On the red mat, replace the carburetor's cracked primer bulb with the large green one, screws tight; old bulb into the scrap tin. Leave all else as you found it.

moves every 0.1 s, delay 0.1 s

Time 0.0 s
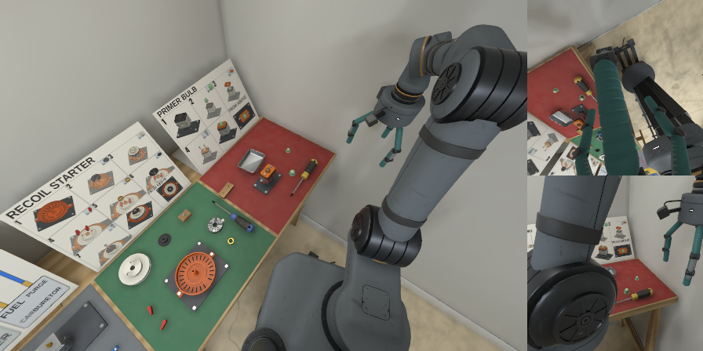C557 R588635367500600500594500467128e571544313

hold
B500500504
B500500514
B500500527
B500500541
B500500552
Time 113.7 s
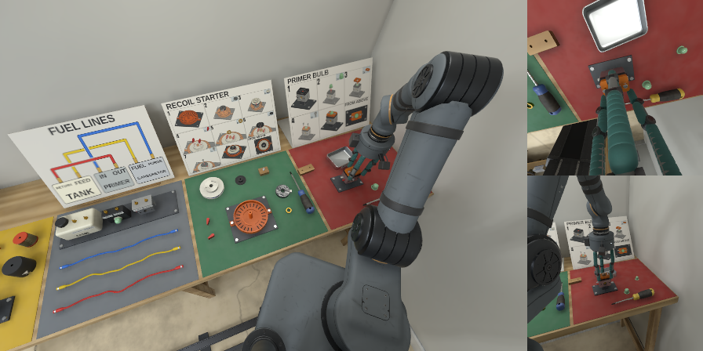C557 R588671368500600500565500576051e577554330

hold
hold
hold
R500498500
R500497500
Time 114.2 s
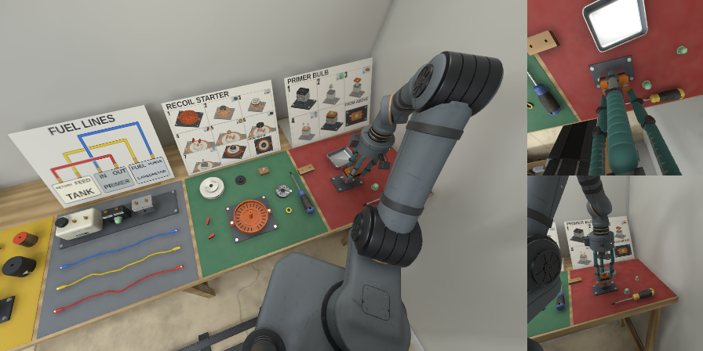C557 R588671368500600500565500576051e577554330

R500497500
hold
R500499500
R500499500
R500498500
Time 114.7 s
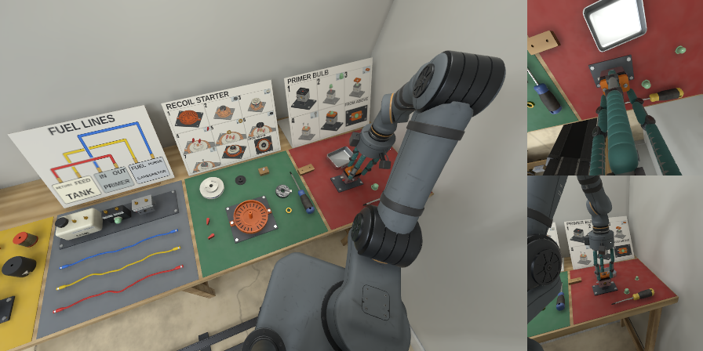C557 R588670368500600500565500576051e576553329

hold
hold
R500499500
R500497500
R500496500
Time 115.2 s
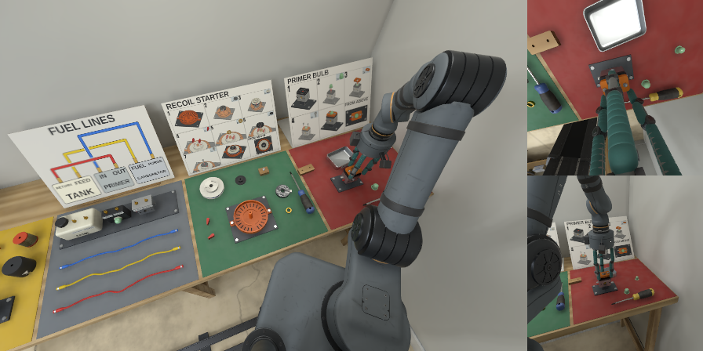C557 R588669368500600500565500576051e576553328

R500494500
R500491500
R500489500
R500490500
R500493500
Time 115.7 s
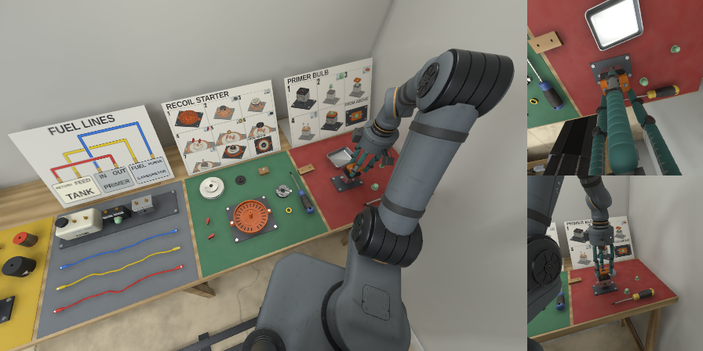C557 R588664368500600500565500576051e576551326

R500496500
hold
R500499500
hold
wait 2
R499498498
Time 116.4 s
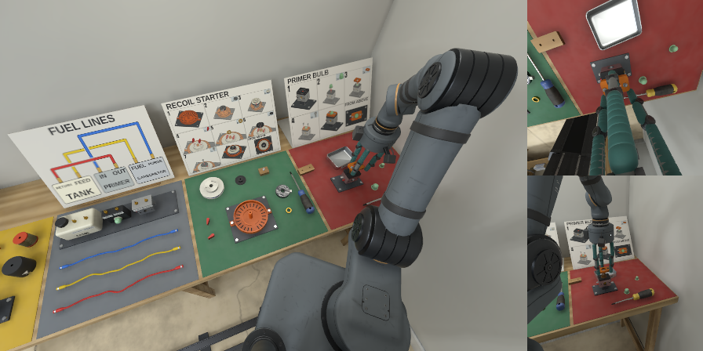C557 R588663368500600500565500576051e575551325

R496496493
R491495483
R487496473
R482496463e484485474
R478497456
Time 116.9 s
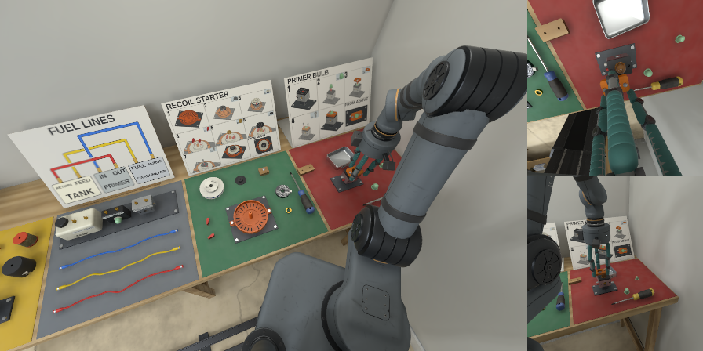C557 R582661357500600501565499576051e571545316

R478502457
R482509464
R490517478
R495522489
R497524495e499508523
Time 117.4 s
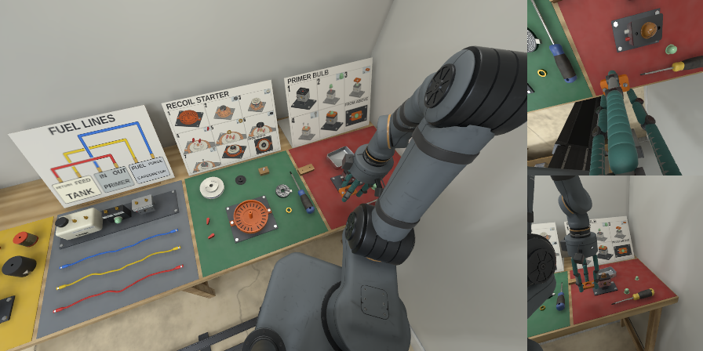C557 R575667341500600500565500576051e567543312

R498531497e497515531
R498539498e504523539
R499539499e509526537
R501531499e507523527
R501520500e505515516
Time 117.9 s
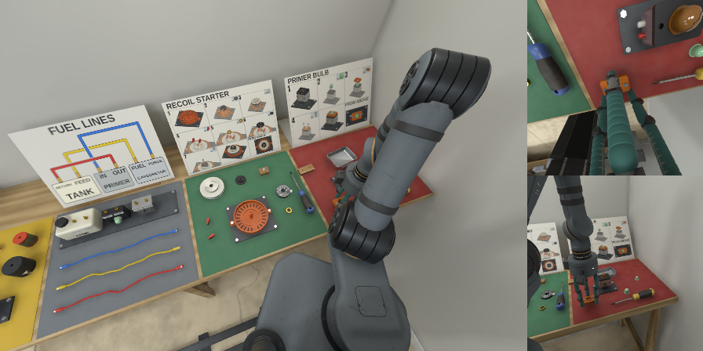C558 R574686340500600500565500576051e569554329

R500511500e502509508
R500506500e500505503
R500504500
hold
Re497501498
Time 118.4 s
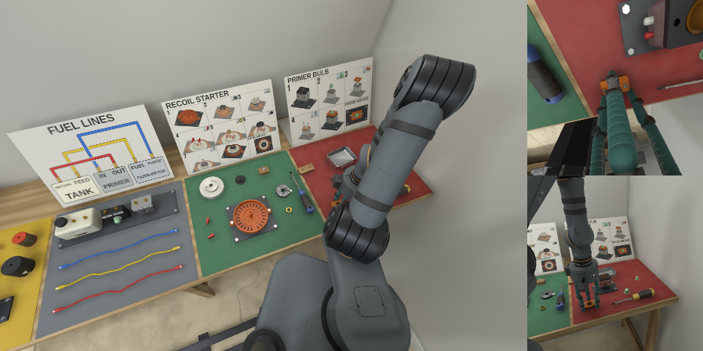C557 R574689340500600500565500576050e570557332

R500500500
Re497501497
hold
hold
R500500499500500500511
hold
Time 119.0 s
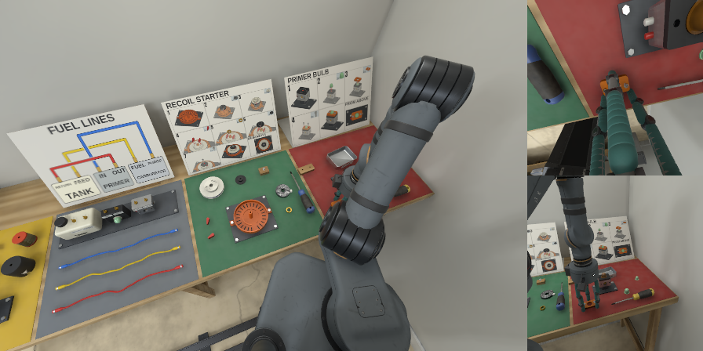C557 R574689340500600500565500576051e570557331

R500500500
hold
hold
hold
hold
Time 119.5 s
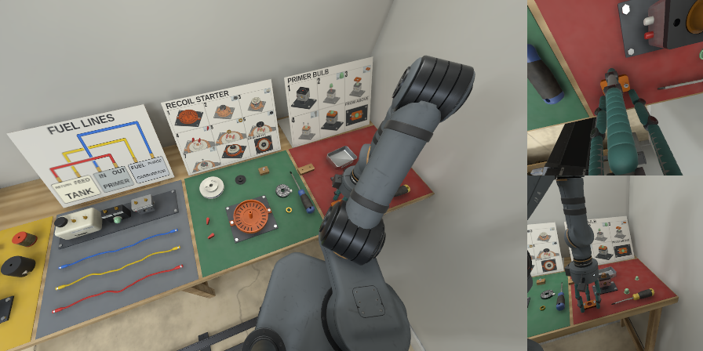C557 R574689340500600500565500576062e570557331

R500496500
R500490500e491493490
R500481500e485487481
R500472500e481481474
R500464501e477479470
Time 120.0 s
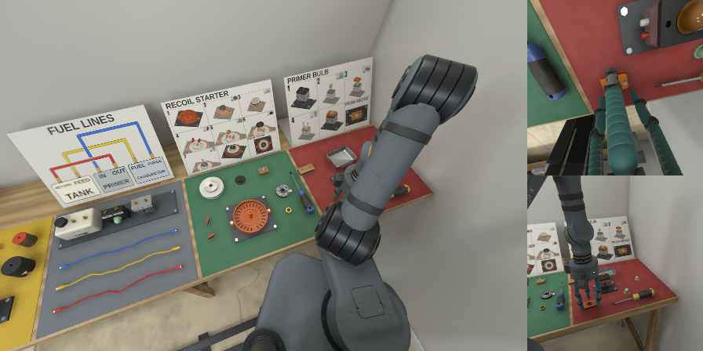C557 R574683340500600500565500576062e564552323

R502460503500500500484e476480468
R505462511e483485478
R510471522e494494493
R515483534
R519493542
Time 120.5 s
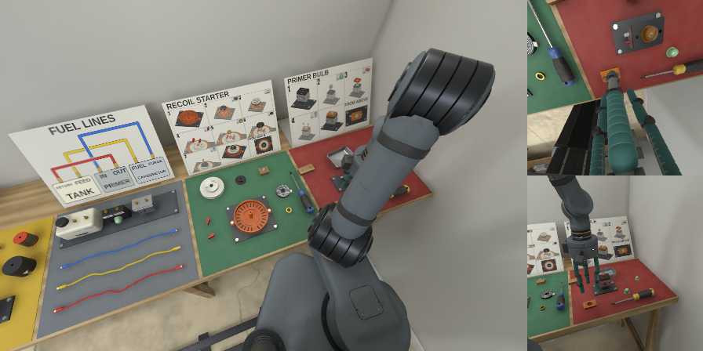C557 R577665347500600501565499576046e558546316

R520498545
R520499544
R516499535
R509500521
R504500510
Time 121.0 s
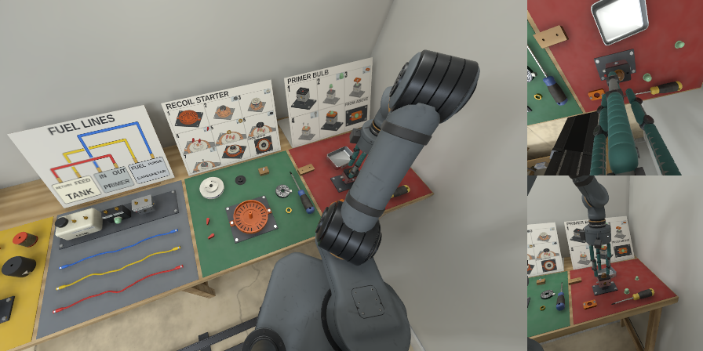C557 R586663367500600499565501576046e565553327

R502499505
R502500503
R501500502
hold
R500500501
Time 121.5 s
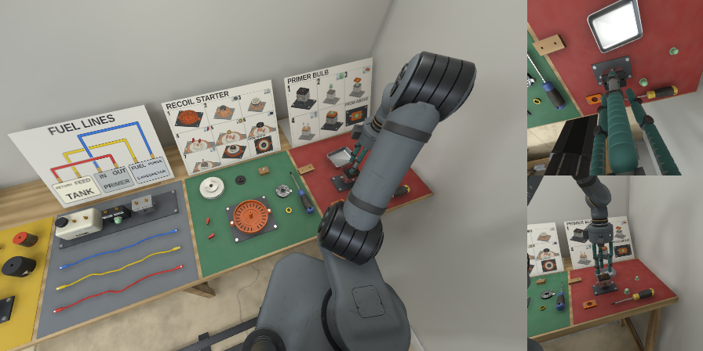C557 R587663370500600500565500576046e566554328

hold
hold
R500501500500500500488
R500503500
R500507500
R500512500
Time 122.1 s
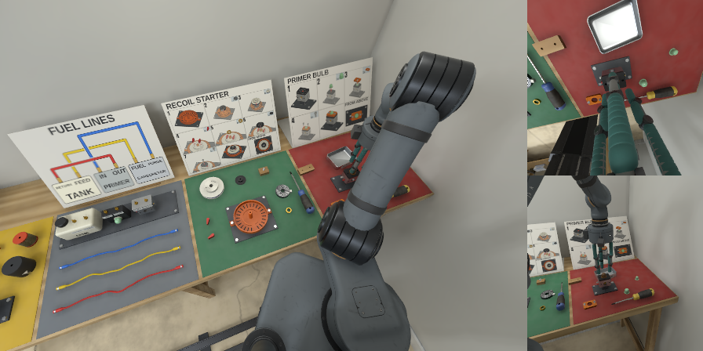C557 R587664370500600500565500576037e566554329

R500516500
R500514500
R499510499
hold
R500501500
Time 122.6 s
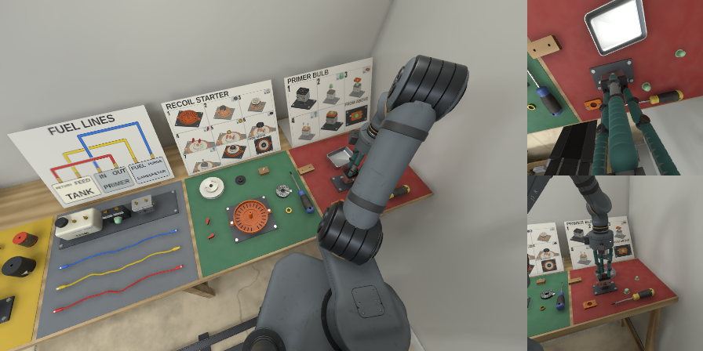C557 R587671370500600500565500576034e567557331

hold
R501500500500500500482
hold
hold
hold
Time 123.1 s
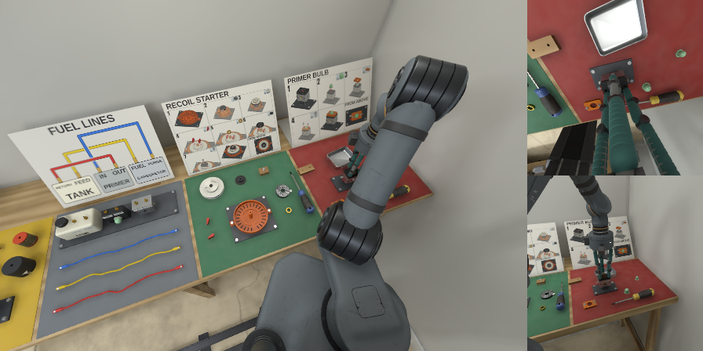C557 R587671370500600500565500576027e568557331

hold
hold
hold
hold
R500494501
R500488501
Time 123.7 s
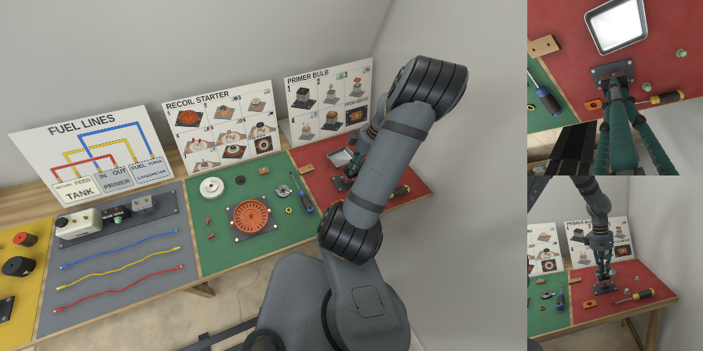C557 R587670370500600500565500576020e567557331

R500482502
R499480504
R499486512
R499495522
R499502533
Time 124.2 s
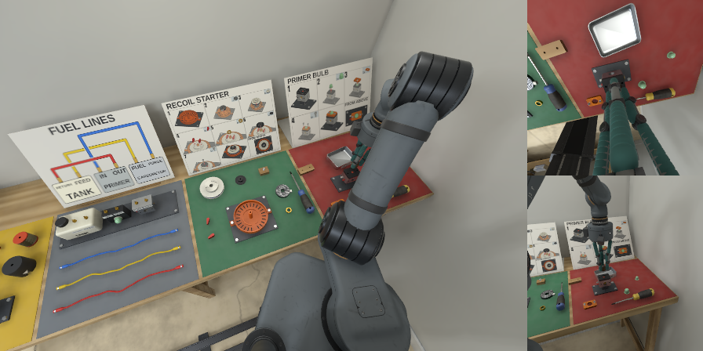C557 R587662375500600500565500576020e567556331

R499505541
R498509542
R498514539
R499523529
R500529518
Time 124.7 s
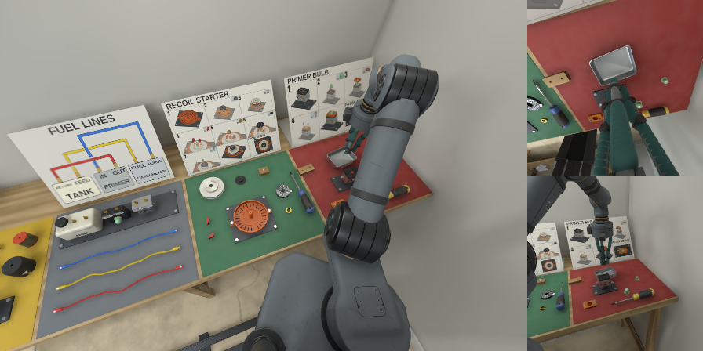C557 R586669395500600499565501576020e569570345

R500524509
R500514503
R500507500
R500504499
hold
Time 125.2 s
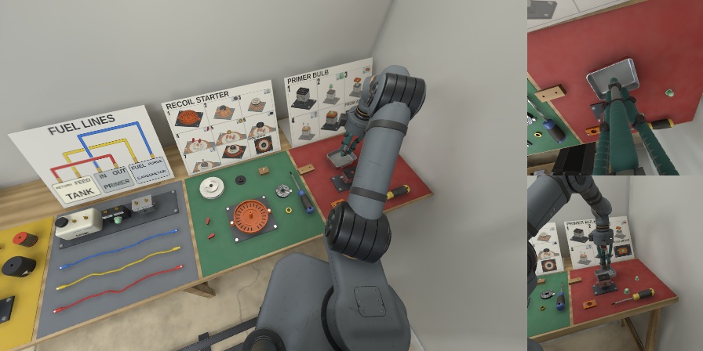C557 R586677397500600500565500576020e570574348

R499501500
R499501500
hold
hold
hold
R500505501
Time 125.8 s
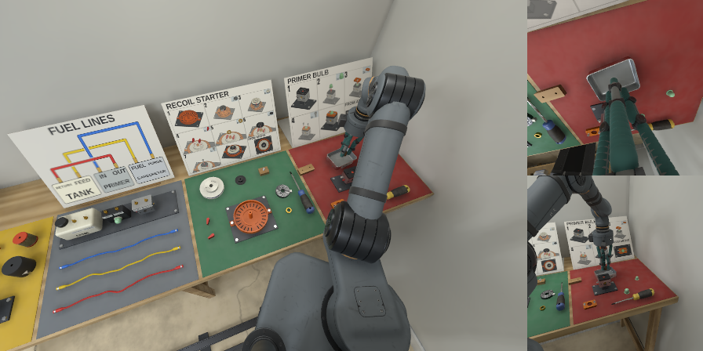C557 R586677397500600500565500576020e570574348

R500512501
R499519501
R499522501
R500518501
R500512500500500500507
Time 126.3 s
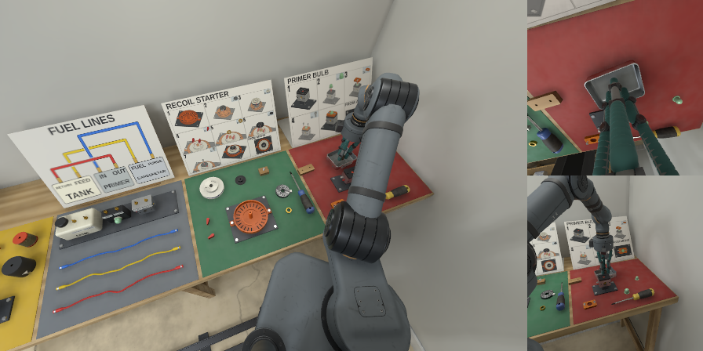C557 R585686397500600500565500576020e570580351

R500505500
hold
R500500500
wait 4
R500500500500500500510
R500500500500500500506
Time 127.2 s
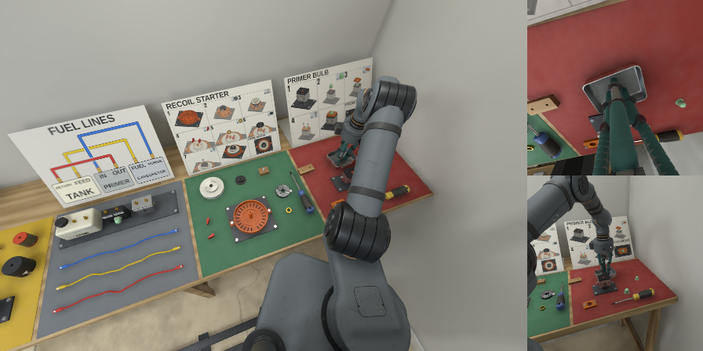C557 R585687397500600500565500576021e570581351

hold
hold
R500497500
R500491500
R500485500
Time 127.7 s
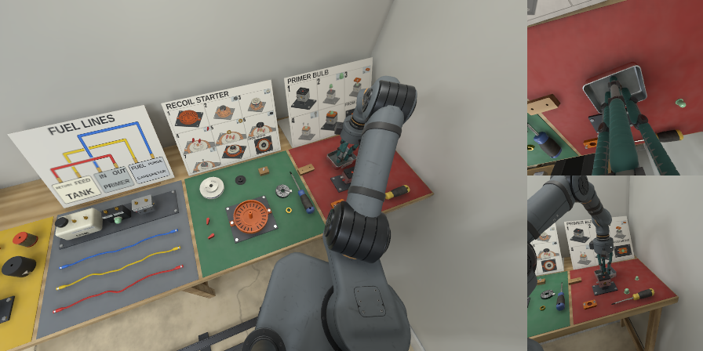C557 R585687397500600500565500576027e570580351

R500479500
R500473500
R500467500e495485491
R503466497500500500509
R506469492
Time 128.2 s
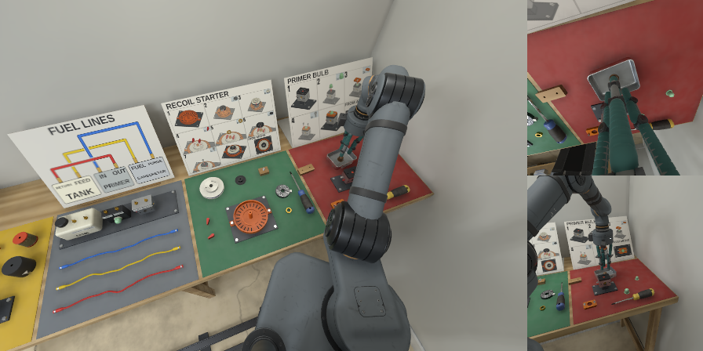C557 R585672397500600501565500576027e568572346

R513477485
R518488478
R524497470
R529502463
R534503458
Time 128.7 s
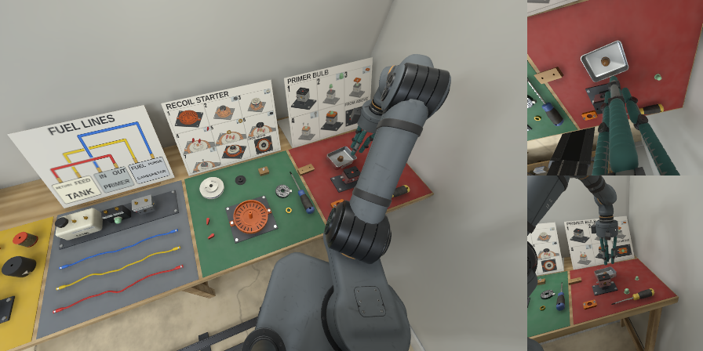C557 R595664386500600501565499576031e574562337

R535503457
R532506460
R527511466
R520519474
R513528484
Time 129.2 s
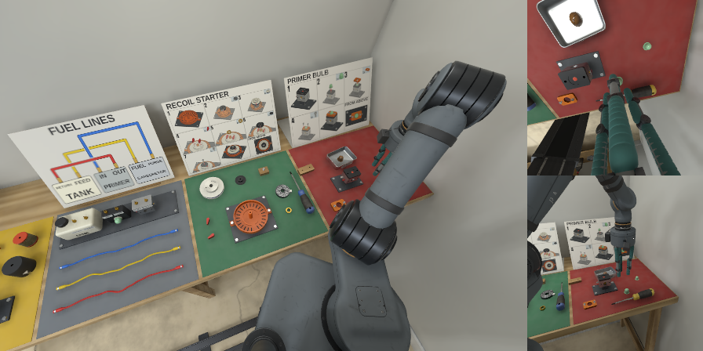C557 R612669366500600501565499576036e585559328

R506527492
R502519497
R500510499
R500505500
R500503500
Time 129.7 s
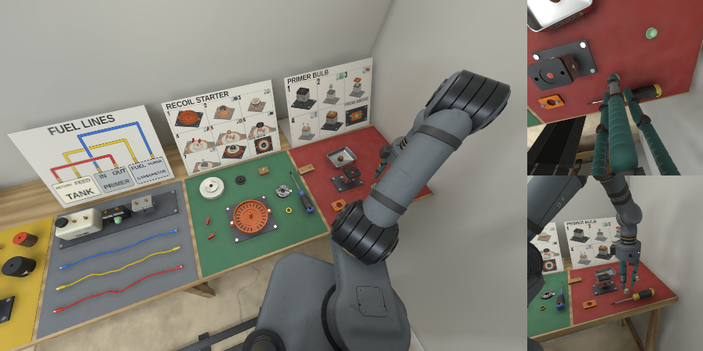C557 R614679362500600500565500576036e588563331

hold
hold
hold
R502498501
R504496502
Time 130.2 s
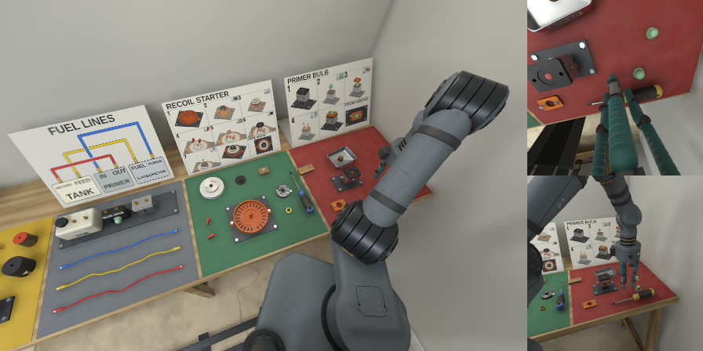C557 R614680362500600500565500576036e588563331

R510497505
R514499507
R511502505
R506503503
R502503501
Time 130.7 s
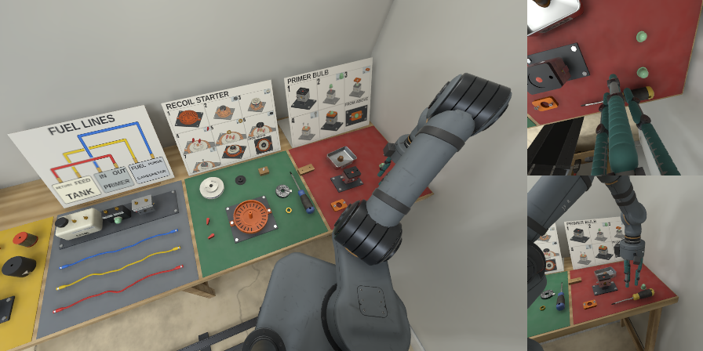C557 R619679365500600500565500576036e591566332

R501502500
hold
R501500500
hold
hold
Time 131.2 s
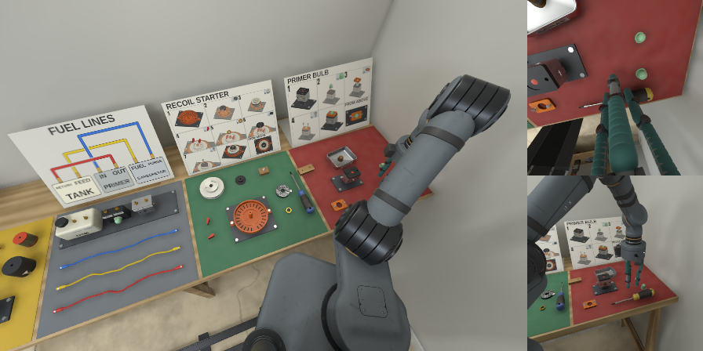C557 R620680365500600500565500576036e592566332

R503498501
R507496503
R517496507
R525499510
R530501512
R530501511
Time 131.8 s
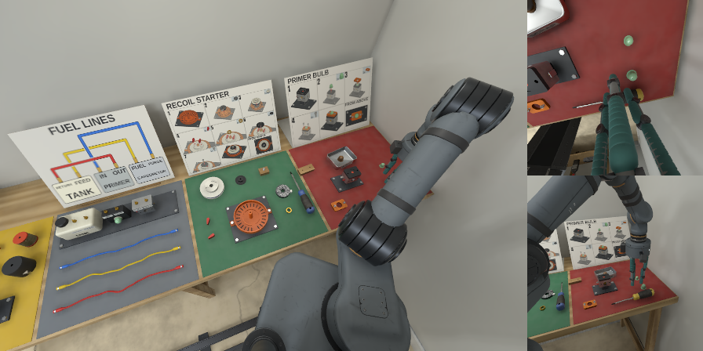C557 R628678368500600500565500576036e599570333

R521502508
R510503504
R503502502
R501501501
hold
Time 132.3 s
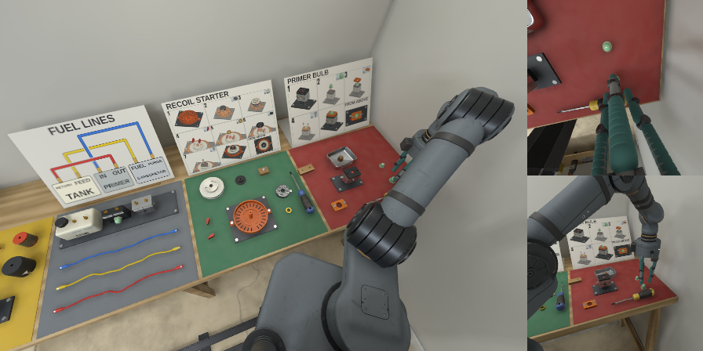C557 R636679371500600500565500576036e603574334

R501501500
hold
hold
hold
R499505500
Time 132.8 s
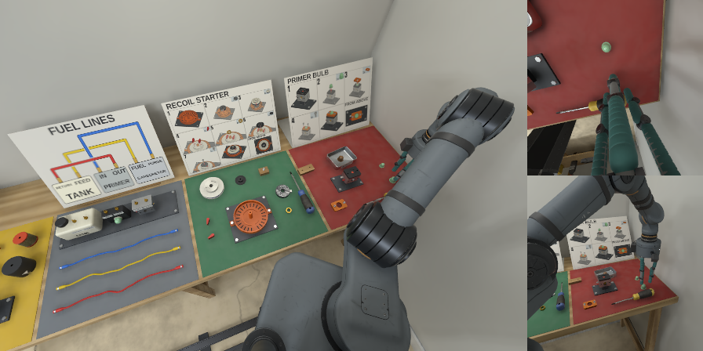C557 R636680371500600500565500576036e603574334

R499510500
R500515500
R500517500e501512504
R500516500e499511503
R499512500
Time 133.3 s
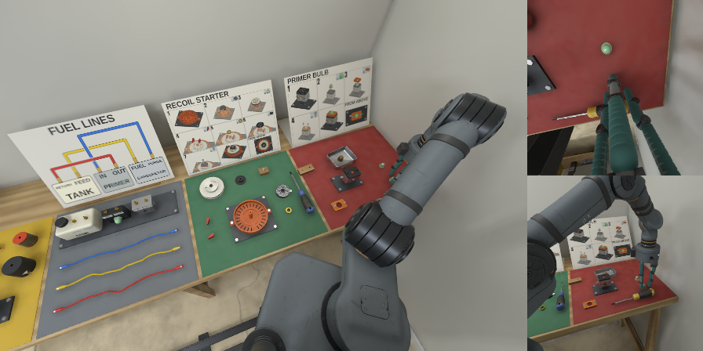C557 R635687371500600500565500576036e604579336

R500506500
hold
hold
R500500500500500500483
hold
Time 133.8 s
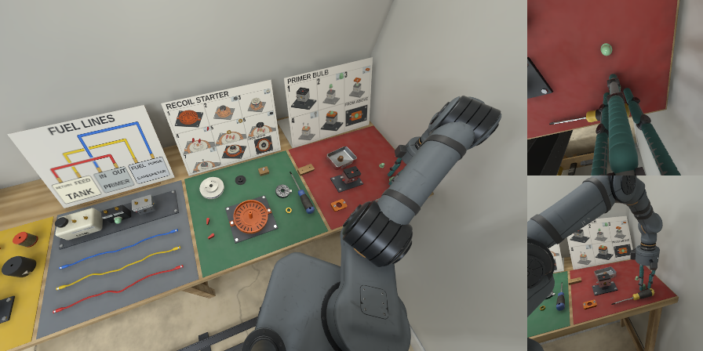C557 R636689371500600500565500576034e604580336

hold
hold
hold
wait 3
R500495500
R500488500
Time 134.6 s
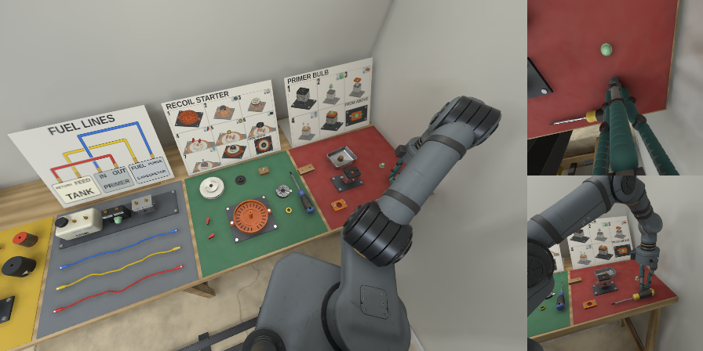C557 R636689371500600500565500576021e604580336

R500478500
R499470500
R497464500
R493463499
R484468499
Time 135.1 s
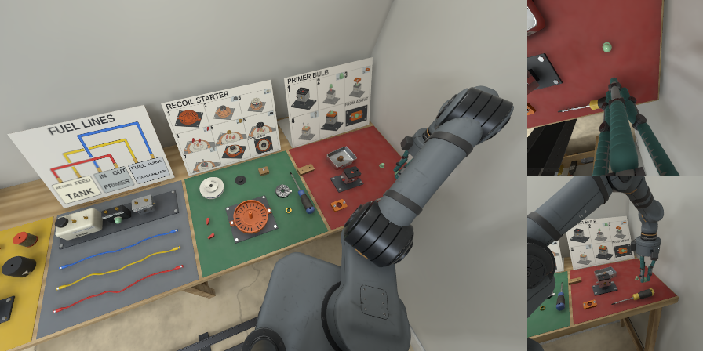C557 R635674371500600500565500576021e600570332

R473477500
R463487500
R456493499
R449496499
R444496499
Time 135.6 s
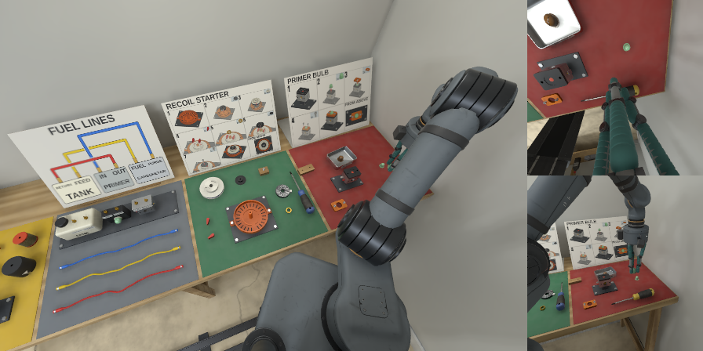C557 R617665371500600501565499576021e584559330

R444496499
R448496499
R459497498
R471499499
R483504499
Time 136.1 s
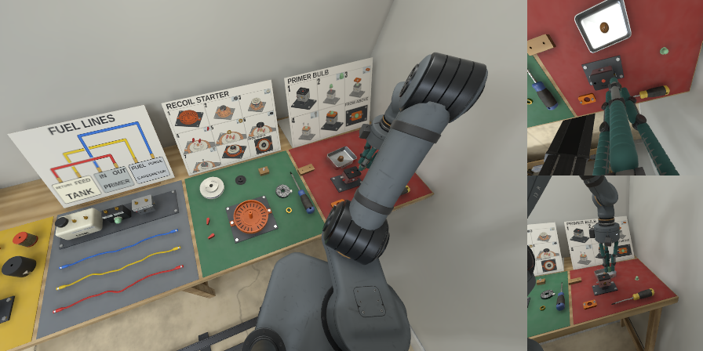C557 R591663370501600501565499576021e568553328

R492509500
R497510500
R499509500
R500506500
R500503500
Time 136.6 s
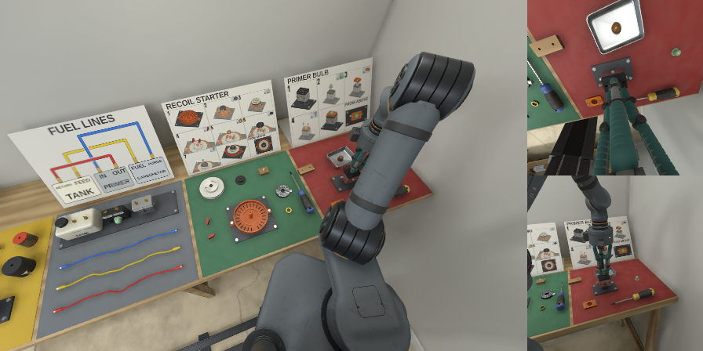C557 R587667370500600500565500576021e567555330

hold
R500501500
hold
hold
hold
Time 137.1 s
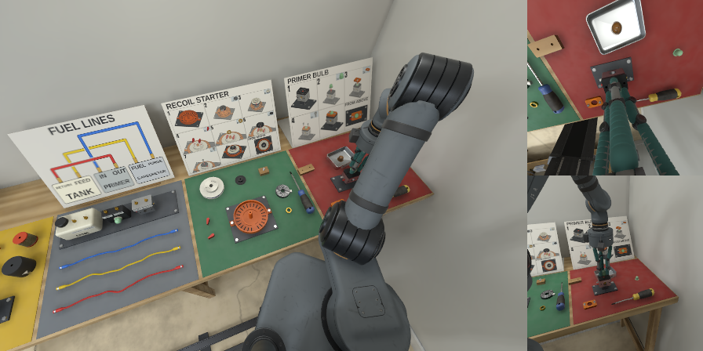C557 R587668370500600500565500576021e567555330

R501503500
R501506500
R501507500
R500505500500500500504
R500503500
hold
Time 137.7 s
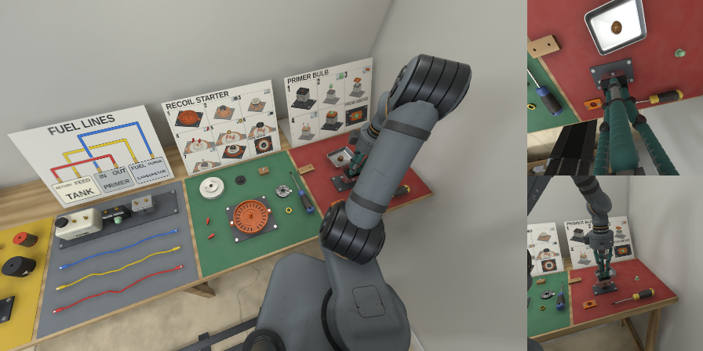C557 R587670370500600500565500576023e568556331

R499500498
R498500497
R500500497
R503500498
R505500501
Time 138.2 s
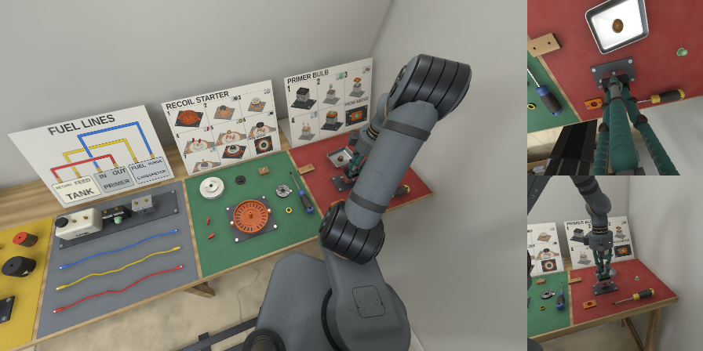C557 R587670369500600500565500576026e568556331

R505500503
R501500505
R498500505
R497500505
R496500504
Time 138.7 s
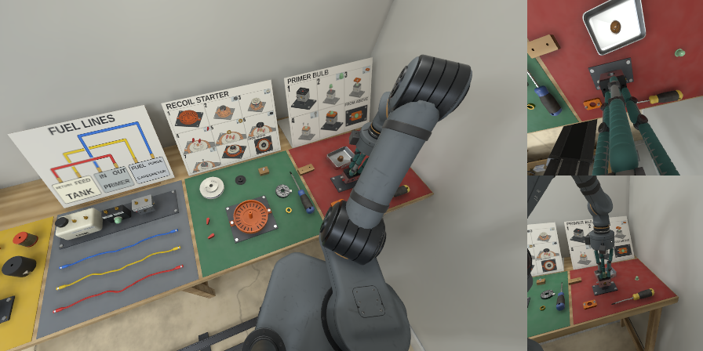C557 R588670370500600500565500576026e569557332

R496500501
R496500497
R498500494
R500500494
R502501496
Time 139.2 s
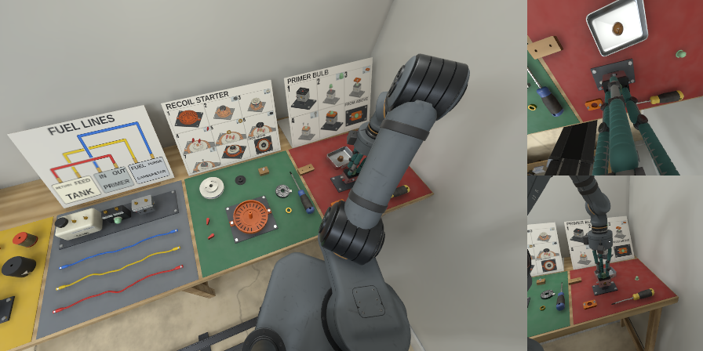C557 R586670369500600500565500576025e567556331

R504501499e500502499
R503500502
R500500503
R500500503
hold
